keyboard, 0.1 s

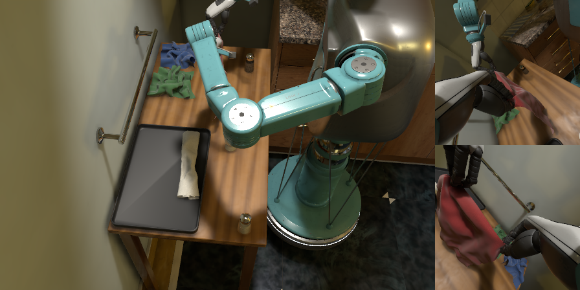R 2 854 1114, 2 100 -5, -99 1 -16, 0, tips 15 44 124, 23 51 126, 3 45 124. L -11 833 920, 0 100 0, -16 0 -99, 0, tips 15 -44 123, 21 -57 125, 4 -54 124. Base. Camera 1107, 0 81 59, 100 0 0

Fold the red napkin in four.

R> r3 w1 e1 L> a2 f1 s1 q1
